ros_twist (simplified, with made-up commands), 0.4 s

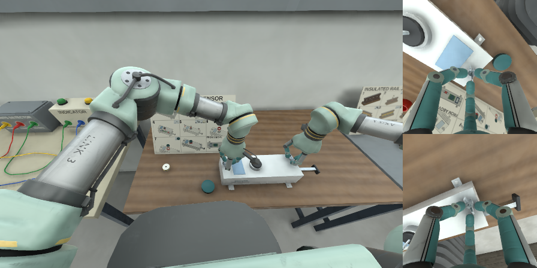R 403 -450 89, 0 0 -100, -83 -55 0, 22, tips 0 -19 147, 16 10 147, -16 10 147. L 399 -155 108, 0 0 -100, -91 41 0, 19, tips 0 18 144, 14 -5 143, -17 -8 144. Base. Head -6 46. Camera 106 -12 598, 69 -7 -72, -10 -100 0

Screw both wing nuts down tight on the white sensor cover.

right_twist: {linear: {x: 0.000, y: 0.000, z: 0.000}, angular: {x: 0.00, y: 0.00, z: 0.00}}
right_gripper: {position: 0.022}
right_thumb: {thumb_x: 0.000, thumb_y: 0.000, thumb_z: 0.000}
right_index: {index_x: 0.000, index_y: 0.000, index_z: 0.000}
right_middle: {middle_x: 0.000, middle_y: 0.000, middle_z: 0.000}
left_twist: {linear: {x: 0.002, y: 0.009, z: -0.002}, angular: {x: -0.01, y: 0.00, z: 1.93}}
left_gripper: {position: 0.029}
left_thumb: {thumb_x: 0.000, thumb_y: 0.005, thumb_z: 0.000}
left_index: {index_x: 0.010, index_y: -0.006, index_z: 0.004}
left_middle: {middle_x: -0.006, middle_y: -0.004, middle_z: 0.003}
cmd_vel: {linear: {x: 0.000, y: 0.000}, angular: {z: 0.000}}
head: {pan: 0.00, tilt: 0.00}
